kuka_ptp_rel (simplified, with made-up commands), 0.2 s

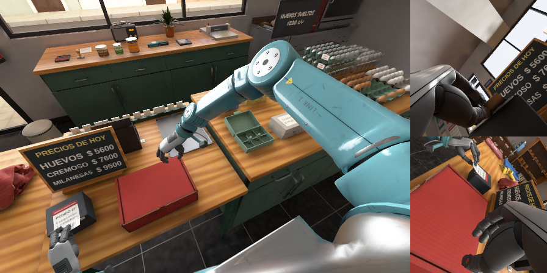R joints 98 16 -144 72 1 23 84, 521 -94 148, 9 -1 -100, 16 99 0, 34, tips 15 22 124, 21 71 125, 4 71 125. L joints 5 32 -53 69 -104 -74 145, 439 300 87, 92 17 -34, -34 -6 -94, 0, tips 15 -41 124, 21 -52 126, 4 -53 125. Torso joints 449. Base. Head -26 46. Camera 103 -35 687, 63 -30 -72, -43 -90 0

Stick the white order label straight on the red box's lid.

R: PTP_REL {A1 -0.11, A2 -0.06, A3 0.02, A4 -0.26, A5 0.01, A6 0.16, A7 0.00}
R: GRIP(34.1)
L: PTP_REL {A1 -1.71, A2 3.33, A3 1.50, A4 8.36, A5 2.18, A6 1.86, A7 -4.80}
